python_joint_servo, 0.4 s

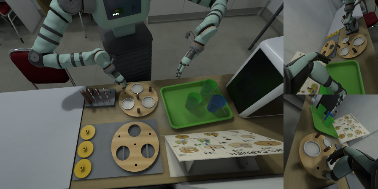R joints 32 57 -67 135 34 -76 80, 326 -129 91, 2 0 -100, 86 51 1, 27, tips 13 20 104, 20 60 105, 6 59 105. L joints 41 69 -41 118 98 -65 7, 433 198 204, 0 0 -100, -49 87 0, 81, tips 13 10 103, 18 -89 104, 3 -89 105. Torso joints 271. Base. Camera 829 -149 756, -51 14 -85, 34 94 -4
right.servo_j([0.567, 1.003, -1.168, 2.359, 0.593, -1.324, 1.388])
right.gripper.move(0.027)
right.move_thumb(0.013, 0.020, 0.104)
right.move_index(0.020, 0.060, 0.105)
right.move_middle(0.006, 0.059, 0.105)
left.servo_j([0.715, 1.200, -0.709, 2.051, 1.716, -1.132, 0.118])
left.gripper.move(0.081)
left.move_thumb(0.013, 0.010, 0.103)
left.move_index(0.018, -0.089, 0.104)
left.move_middle(0.003, -0.089, 0.105)
torso.move(0.271)
base.move(0.000, 0.000, 0.000)

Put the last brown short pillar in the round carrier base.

right.servo_j([0.432, 1.390, -1.121, 2.406, 0.478, -0.873, 1.230])
right.move_index(0.020, 0.059, 0.105)
right.move_middle(0.005, 0.059, 0.105)
left.servo_j([0.716, 1.200, -0.709, 2.051, 1.716, -1.133, 0.119])
